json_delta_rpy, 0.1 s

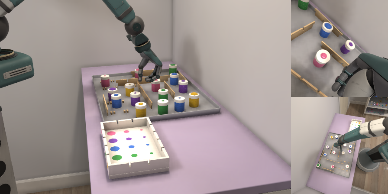R 483 -357 82, -16 23 -96, 65 -70 -28, 12, tips 15 17 125, 20 44 118, 4 44 116. Base. Camera -596 -1022 504, 79 49 -37, 52 -85 -2

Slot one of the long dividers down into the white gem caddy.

{"arm": {"position": {"x": -0.6, "y": 0.4, "z": -11.6}, "rotation": {"roll": 0.0, "pitch": 0.0, "yaw": -0.3}}}
